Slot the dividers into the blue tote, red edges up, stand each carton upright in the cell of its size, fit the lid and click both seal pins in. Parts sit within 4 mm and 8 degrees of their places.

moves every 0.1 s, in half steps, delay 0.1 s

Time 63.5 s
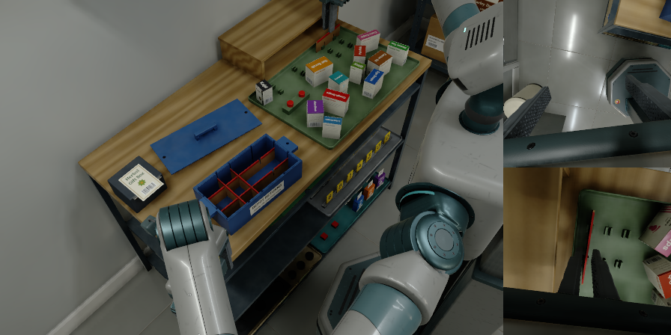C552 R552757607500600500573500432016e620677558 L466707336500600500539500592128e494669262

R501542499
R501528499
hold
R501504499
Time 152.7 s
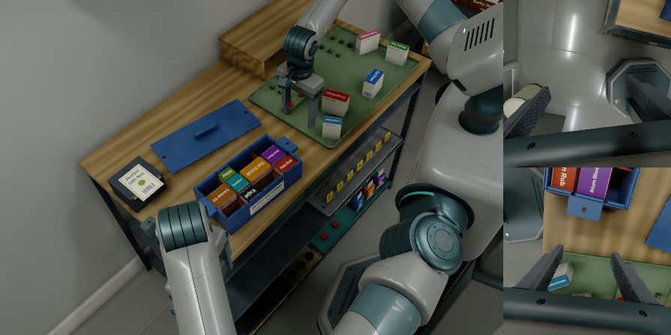C552 R521743489499600499426500568081e579652547 L466707336500600500539500592128e494669262

R606500603501496499500e653524549
R607500602e657528539
R609498603501496499500e663534530
R607498602501496499500e665542522
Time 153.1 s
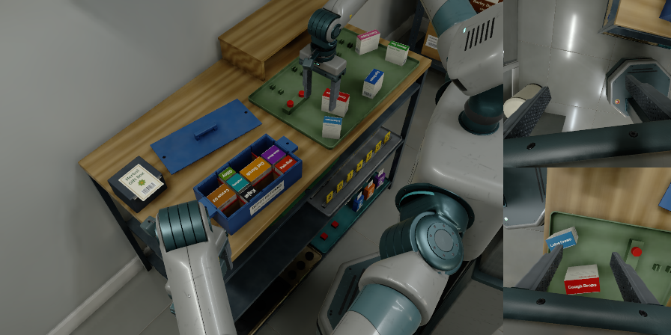C552 R538743506499600499425500566081e605656555 L466707336500600500539500592128e494670262

R607500602501496499500e666550512
R607500602501496499500e663556501
R607500602e657562490
R606498603501496499500
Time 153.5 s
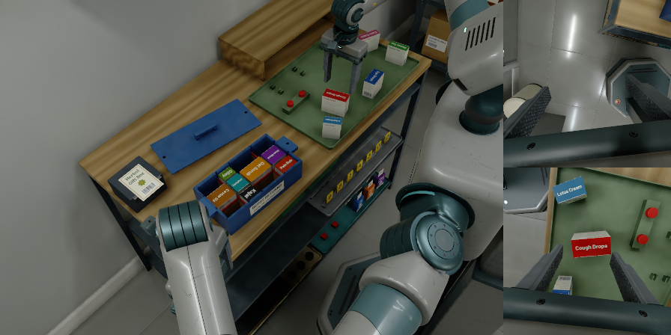C552 R555743522499600499424500564081e633665556 L466707336500600500539500592128e494669262

R606500603
R606500603501496499500
R609500603501496499500
R609498603501496499500
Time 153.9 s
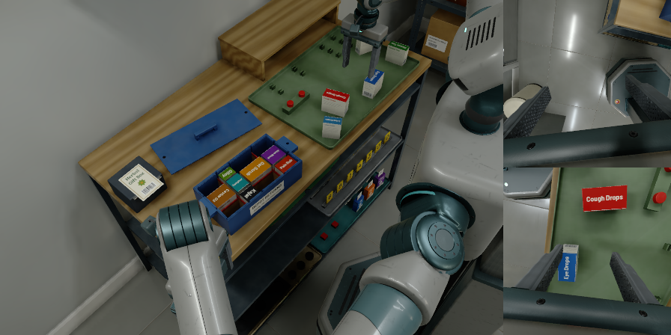C552 R571743539499600499422500563081e656678551 L466707336500600500539500592128e494669262

R607498605
R606498603501496499500e582566453
R606498603
R606498603501496499500
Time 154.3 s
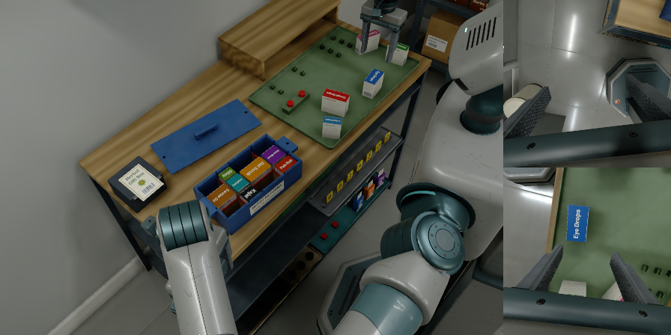C552 R588743556499600499421500561081e672689543 L466707336500600500539500592128e494669262

R606502603
R606508603501496499500
R591520590
R568538565
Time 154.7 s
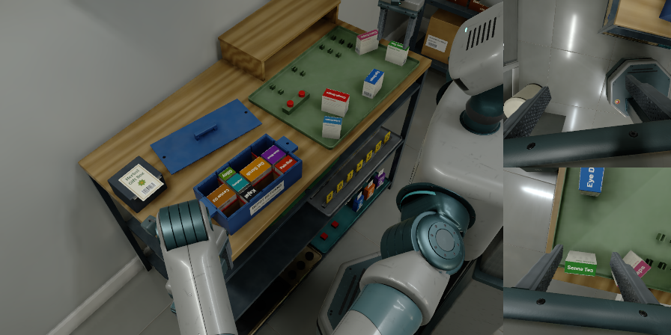C552 R604745572499600498420500559081e680695537 L466707336500600500539500592128e494669262

R541540541
R521530519
R509512508
hold
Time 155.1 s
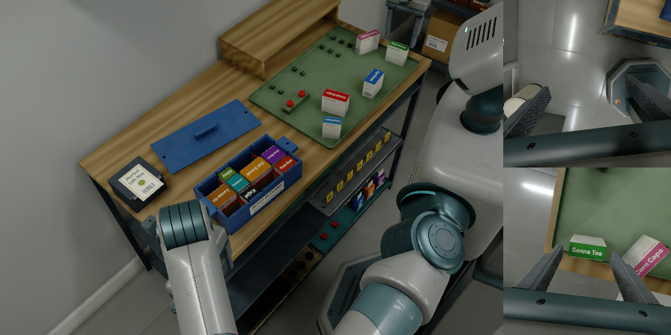C552 R610750577500600499419501559081e682695535 L466707336500600500539500592128e494669262

hold
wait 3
R498498496
hold
hold
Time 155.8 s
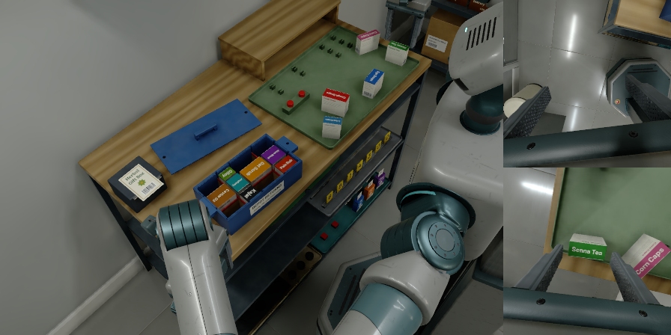C552 R609750577500600499419500559081e682695535 L466707336500600500539500592128e494669262

hold
hold
R501510499501500501497
R501520499
R501528499500498500497
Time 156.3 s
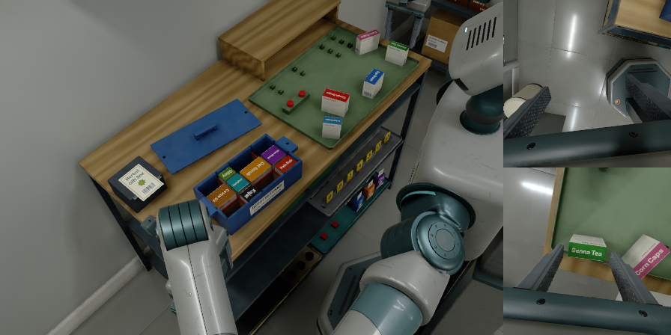C552 R609751577500600500419500559078e682695535 L466707336500600500539500592128e494669262

R501528499
R501520499500500500497
hold
R501502499501500501497
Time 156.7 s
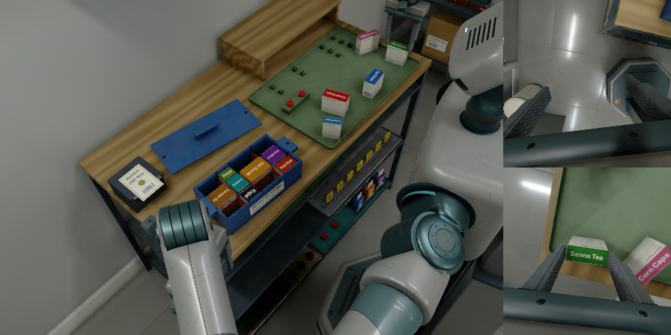C552 R609756577500600499419500559072e683695534 L466707336500600500539500592128e494669262

hold
R501498499500500500497
hold
R501498499500500500497
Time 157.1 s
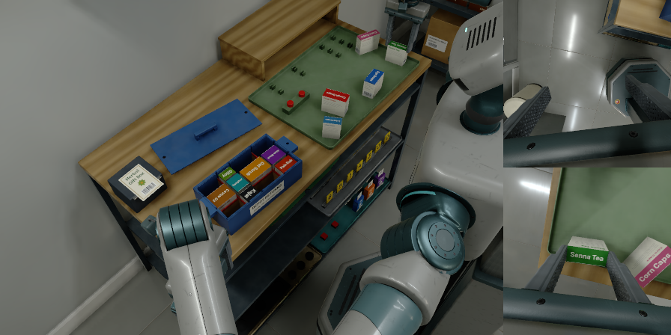C552 R609756577500600500419500559067e683695534 L466707336500600500539500592128e494669262

hold
hold
R501492499
R501468499
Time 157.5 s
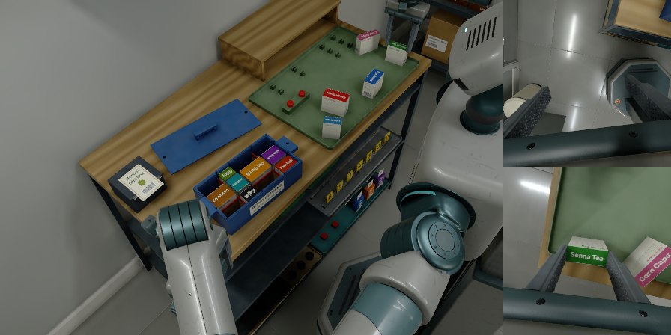C552 R609756577499600500419500559066e683695534 L466707336500600500539500592128e494669262

R500434497
R497398497
R493374490500498500500
R469380471500492500500e473454527
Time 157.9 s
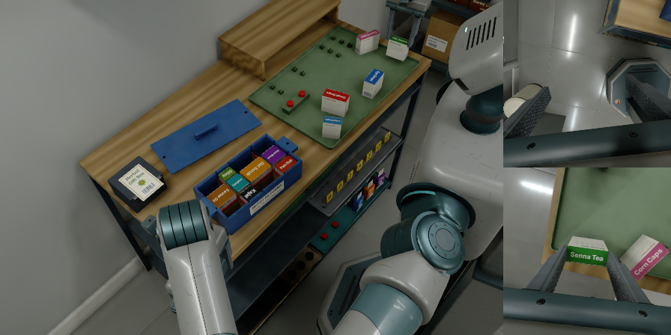C552 R609745577499600500419499559066e682693536 L466707336500600500539500592128e494669262

R441402446500484500500
R416438423499478499500
R400468408499474499500
R393486401499474499500
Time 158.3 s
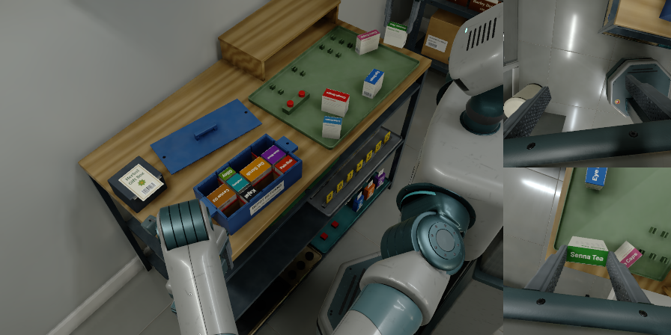C552 R600731568499600500414500552066e675686541 L466707336500600500539500592128e494669262

R390496398500472500500
R388498397499472501500
R388500397499472501500
R387500395499472501500
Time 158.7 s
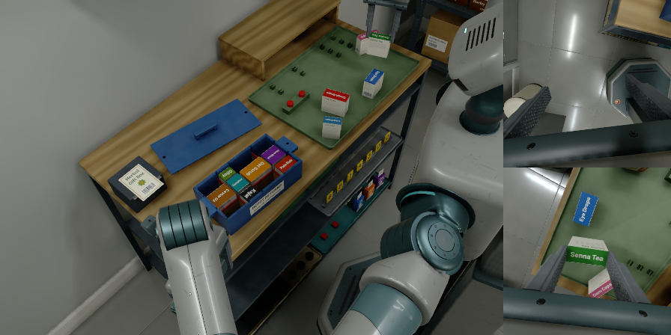C552 R582730552500600500407500538066e663680548 L466707336500600500539500592128e494669262

R387500395499472501500e384452543
R387500395499470501500e376448540
R387498398499472501500e363444534
R388498397499472501500e355446527
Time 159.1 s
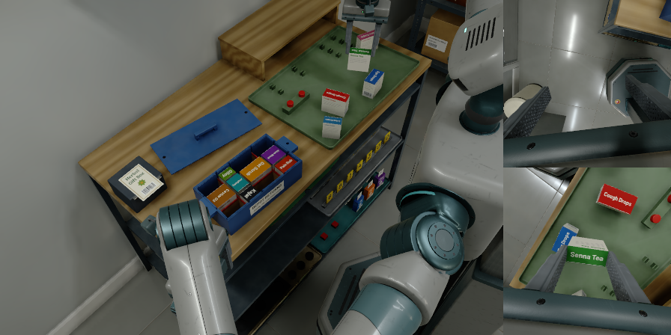C552 R564730536500600500403500523066e643672555 L466707336500600500539500592128e494669262

R388498397499472501500
R388498397499472501500
R387498398499472501500
R387498398499472501500e338462492
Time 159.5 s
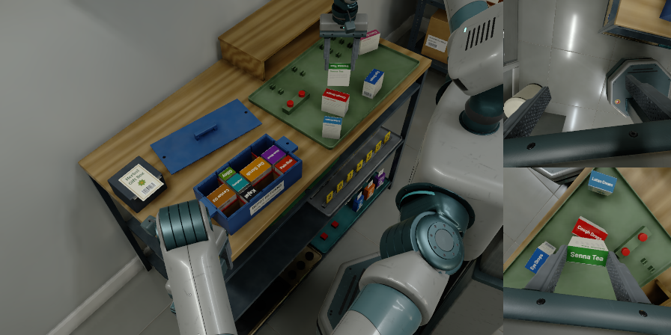C552 R545730519500600500400500507066e618664557 L466707336500600500539500592128e494669262

R390500398499470501500e338466481
R390498398499470501500e339468471
R390498398499472501500e341476462
R389498400499472501500e342482452
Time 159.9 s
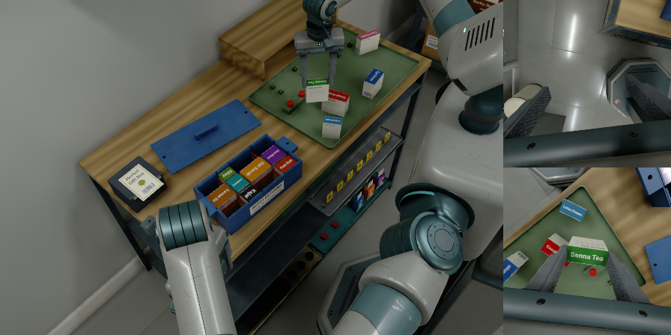C552 R527730503501600500400501491066e592659553 L465707336500600500539500592128e494669262

R389500400499472501500e349486445
R389498400500472503500e356486438
R390498398500472503500
R390498398499472501500
